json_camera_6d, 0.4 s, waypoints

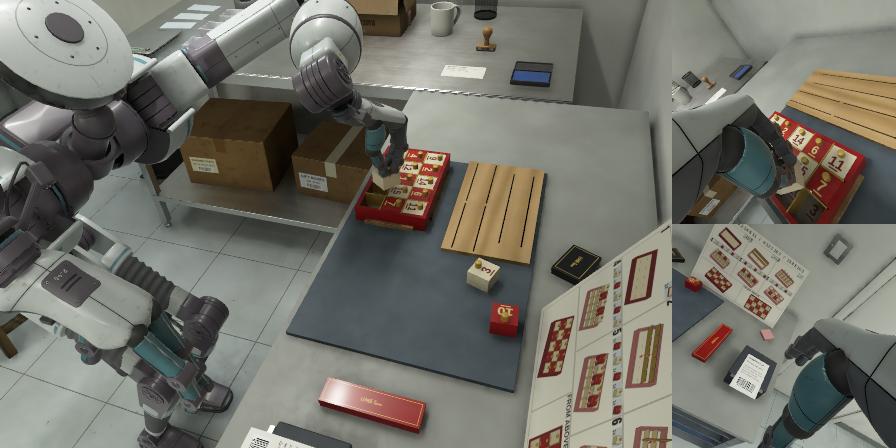R -212 158 590, 8 75 65, 93 18 -33, 119, tips 21 -14 152, 30 130 154, 6 130 155. L 106 -122 1123, 13 78 61, -75 48 -45, 0, tips 21 -47 153, 33 -67 155, 9 -66 154. Base. Camera 765, -9 -76 -65
{"right": {"position": [-0.212, 0.158, 0.590], "rotation": [0.362, -0.632, 0.685, 0.928, 0.177, -0.326], "gripper": 0.119, "thumb": [0.021, -0.014, 0.152], "index": [0.030, 0.130, 0.154], "middle": [0.006, 0.130, 0.155]}, "left": {"position": [0.106, -0.122, 1.123], "rotation": [0.648, 0.402, -0.647, -0.751, 0.482, -0.452], "gripper": 0.000, "thumb": [0.021, -0.047, 0.153], "index": [0.033, -0.067, 0.155], "middle": [0.009, -0.066, 0.154]}, "base": [0.000, 0.000, 0.000]}

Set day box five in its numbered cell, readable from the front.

{"right": {"position": [-0.212, 0.158, 0.590], "rotation": [0.362, -0.632, 0.685, 0.928, 0.177, -0.326], "gripper": 0.119, "thumb": [0.021, -0.014, 0.152], "index": [0.030, 0.130, 0.154], "middle": [0.006, 0.130, 0.155]}, "left": {"position": [0.113, -0.148, 1.161], "rotation": [0.937, 0.119, -0.329, -0.326, 0.640, -0.696], "gripper": 0.000, "thumb": [0.022, -0.054, 0.151], "index": [0.032, -0.062, 0.153], "middle": [0.008, -0.063, 0.153]}, "base": [0.000, 0.000, 0.000]}
